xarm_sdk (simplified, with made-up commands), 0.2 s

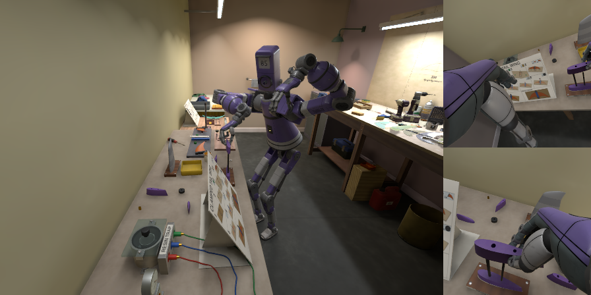R 495 136 228, 18 36 -92, 88 -47 -1, 11, tips 14 31 125, 25 56 126, 5 57 125, -11 43 56. L 348 379 474, 0 0 -100, -100 0 0, 96, tips 15 12 123, 21 -106 124, 4 -106 125, -13 -107 122. Base. Camera 1052 1067 698, -44 -79 -42, -87 49 1
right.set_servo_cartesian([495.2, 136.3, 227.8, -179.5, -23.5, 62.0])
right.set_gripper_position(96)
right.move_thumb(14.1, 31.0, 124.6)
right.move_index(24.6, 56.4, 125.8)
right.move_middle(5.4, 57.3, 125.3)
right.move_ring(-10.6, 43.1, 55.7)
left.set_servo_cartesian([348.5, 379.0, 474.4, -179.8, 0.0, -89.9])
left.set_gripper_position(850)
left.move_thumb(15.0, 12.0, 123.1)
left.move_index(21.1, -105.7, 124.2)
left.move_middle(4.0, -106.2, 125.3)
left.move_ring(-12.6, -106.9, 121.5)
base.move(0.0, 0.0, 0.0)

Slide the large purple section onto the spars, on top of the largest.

right.set_servo_cartesian([497.3, 141.1, 224.8, -179.2, -24.4, 60.9])
right.set_gripper_position(0)
right.move_thumb(18.7, 55.3, 116.4)
right.move_index(20.8, 41.6, 119.7)
right.move_middle(5.0, 47.3, 120.3)
right.move_ring(-10.8, 43.2, 55.7)
left.set_servo_cartesian([348.5, 379.1, 474.4, -179.7, 0.0, -90.0])
base.move(0.1, 0.1, 0.0)
